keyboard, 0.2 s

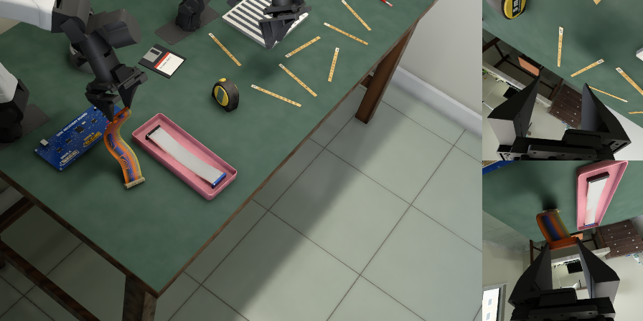R -72 1177 1020, 49 81 -34, 63 -6 77, 47. L 289 1219 1348, 32 80 -51, 44 35 83, 75. Camera 1337, 13 78 61, 99 -17 0

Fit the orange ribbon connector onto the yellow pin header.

R> a21 f26 w13 i1 j2 x10
